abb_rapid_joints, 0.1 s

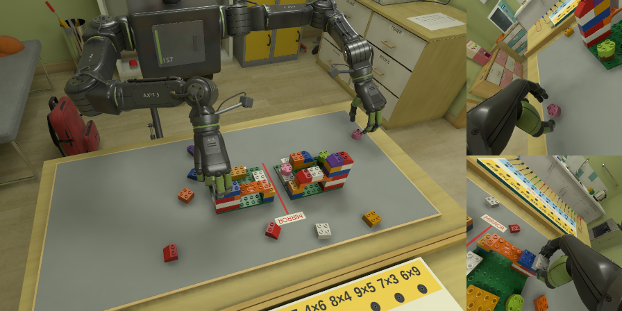R joints 88 12 -78 76 51 -84 63, 612 -12 111, 1 -2 -100, 100 -4 1, 25, tips 16 29 124, 25 69 125, 8 69 125, -10 43 56, -22 42 51. L joints 111 88 -112 101 72 -55 29, 470 502 64, 1 3 -100, -98 -18 -2, 48, tips 15 -15 124, 24 -78 126, 7 -78 125, -10 -40 66, -22 -39 60. Torso joints 306. Base. Camera 1051 -123 673, -66 22 -71, 31 95 1
T_ROB_R: MoveAbsJ [87.8,12.5,-78.5,76.0,50.6,-84.3,63.5], vmax, fine, tool0;
T_ROB_R: g_MoveTo 25.1;
T_ROB_R: Set_thumb [16.1,28.6,123.7];
T_ROB_R: Set_index [24.9,68.6,125.2];
T_ROB_R: Set_middle [7.9,68.7,125.2];
T_ROB_R: Set_ring [-10.3,43.2,55.8];
T_ROB_R: Set_little [-22.1,42.0,50.6];
T_ROB_L: MoveAbsJ [110.9,87.8,-112.3,100.7,71.6,-54.7,29.2], vmax, fine, tool0;
T_ROB_L: g_MoveTo 47.7;
T_ROB_L: Set_thumb [14.6,-15.2,124.0];
T_ROB_L: Set_index [23.8,-77.7,125.7];
T_ROB_L: Set_middle [6.6,-78.1,125.2];
T_ROB_L: Set_ring [-9.8,-40.2,65.8];
T_ROB_L: Set_little [-21.6,-39.3,59.5];
Set_torso [306.0];
Set_base [0.0,0.0,0.0];

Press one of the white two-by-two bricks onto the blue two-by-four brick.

T_ROB_R: MoveAbsJ [87.9,12.0,-78.5,75.2,51.0,-84.7,62.9], vmax, fine, tool0;
T_ROB_R: g_MoveTo 10.3;
T_ROB_R: Set_thumb [18.1,48.5,116.7];
T_ROB_R: Set_index [22.9,58.6,122.2];
T_ROB_R: Set_middle [5.9,58.7,121.2];
T_ROB_R: Set_ring [-10.4,43.4,55.7];
T_ROB_R: Set_little [-21.4,41.2,51.1];
T_ROB_L: MoveAbsJ [110.3,87.6,-112.6,100.1,72.6,-53.6,28.3], vmax, fine, tool0;
T_ROB_L: g_MoveTo 47.9;
T_ROB_L: Set_thumb [14.7,-14.8,124.0];
T_ROB_L: Set_index [23.7,-78.5,125.7];
T_ROB_L: Set_middle [6.5,-78.7,125.1];
T_ROB_L: Set_ring [-9.9,-40.3,65.0];
T_ROB_L: Set_little [-21.5,-39.6,59.0];
